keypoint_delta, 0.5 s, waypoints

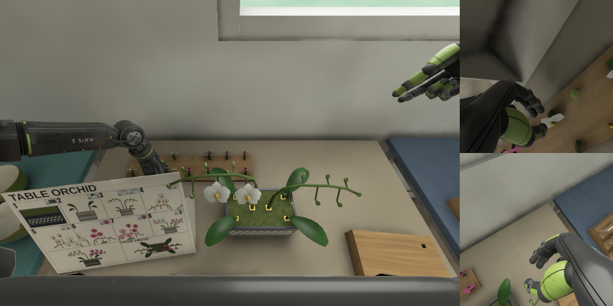R 366 247 335, -55 83 -1, 74 50 44, 25, tips 15 27 124, 23 67 125, 6 67 125, -10 40 66, -21 39 60. L -242 604 353, 25 82 52, 0 -53 85, 16, tips 15 -31 125, 24 -62 125, 7 -63 125, -10 -40 66, -21 -39 59. Base. Head 0 54. Camera 682, 0 81 58, 100 0 0

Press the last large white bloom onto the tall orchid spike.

R500500500497498498504502502t500500499i500500500m500499500r500500500l500500499 L505516511499498504500502497t500500500i499500500m500500500r500500500l500500500 B500500500
